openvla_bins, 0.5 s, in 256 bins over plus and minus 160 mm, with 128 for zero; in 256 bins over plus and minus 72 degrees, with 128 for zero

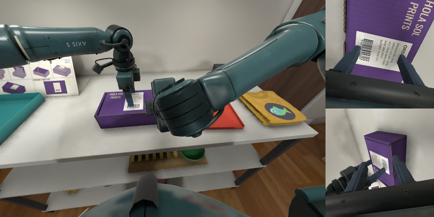R -12 -14 365, -19 -6 98, 14 99 9, 51. L -126 -48 487, -1 72 69, -10 -69 72, 76. Base. Head -6 42. Camera 1190, 0 -74 -67

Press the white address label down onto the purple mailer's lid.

128 128 128 128 128 128 203 58 123 82 128 128 128 196 128 128 128 128 128
